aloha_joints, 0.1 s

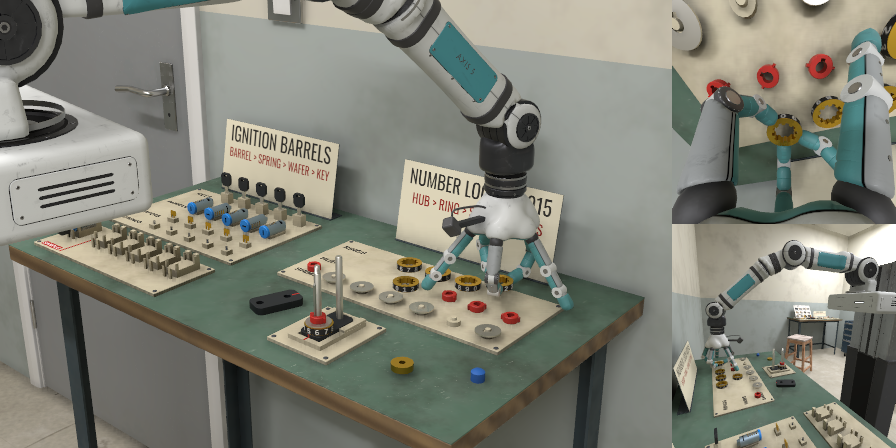R joints 5 77 55 0 47 -36, 739 -53 15, 0 0 -100, 86 51 0, 34, tips 0 -25 132, 102 -33 139, 15 21 132, -14 19 132, -101 -33 139. Torso joints 869. Base. Camera -225 -894 593, 58 74 -35, 78 -62 -1
[0.079, 1.343, 0.966, 0.004, 0.826, -0.621, 0.21, 0.000, -0.025, 0.132, 0.102, -0.033, 0.139, 0.015, 0.021, 0.132, -0.014, 0.019, 0.132, -0.101, -0.033, 0.139, 0.869, 0.000, 0.000, 0.000]

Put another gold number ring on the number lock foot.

[0.079, 1.278, 1.025, 0.004, 0.832, -0.620, 0.12, 0.000, -0.018, 0.128, 0.099, -0.032, 0.140, 0.011, 0.015, 0.129, -0.011, 0.014, 0.128, -0.099, -0.032, 0.141, 0.869, 0.000, 0.000, 0.000]
